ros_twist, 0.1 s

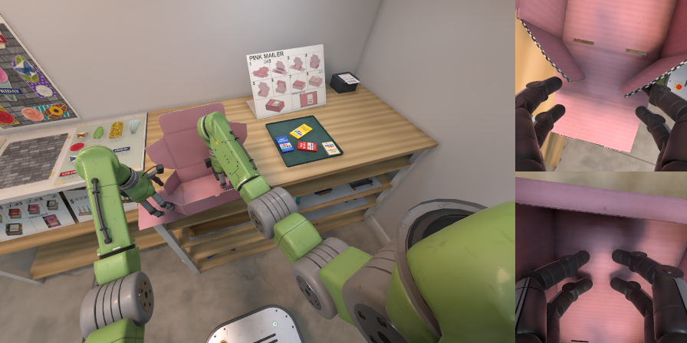R 610 -60 836, 0 0 -100, -98 -20 0, 24, tips 18 -20 145, 18 20 145, -18 18 145, -18 -19 145. L 569 165 876, 18 -23 -96, -96 -24 -12, 88, tips 18 53 146, 18 -52 146, -18 -52 147, -18 51 147. Base. Head -19 50. Camera 102 -24 1466, 61 -21 -76, -32 -95 0

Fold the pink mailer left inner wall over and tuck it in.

right_twist: {linear: {x: 0.000, y: 0.000, z: 0.000}, angular: {x: 0.00, y: 0.00, z: 0.00}}
right_gripper: {position: 0.007}
right_thumb: {thumb_x: 0.000, thumb_y: 0.000, thumb_z: 0.000}
right_index: {index_x: 0.000, index_y: 0.012, index_z: 0.007}
right_middle: {middle_x: 0.000, middle_y: 0.012, middle_z: 0.007}
right_ring: {ring_x: 0.000, ring_y: -0.010, ring_z: 0.006}
left_twist: {linear: {x: 0.023, y: -0.137, z: -0.021}, angular: {x: 0.04, y: 0.11, z: -0.49}}
left_gripper: {position: 0.087}
left_thumb: {thumb_x: 0.000, thumb_y: 0.000, thumb_z: 0.000}
left_index: {index_x: 0.000, index_y: 0.000, index_z: 0.000}
left_middle: {middle_x: 0.000, middle_y: 0.000, middle_z: 0.000}
left_ring: {ring_x: 0.000, ring_y: 0.000, ring_z: 0.000}
cmd_vel: {linear: {x: 0.000, y: 0.000}, angular: {z: 0.00}}
head: {pan: 0.00, tilt: 0.00}
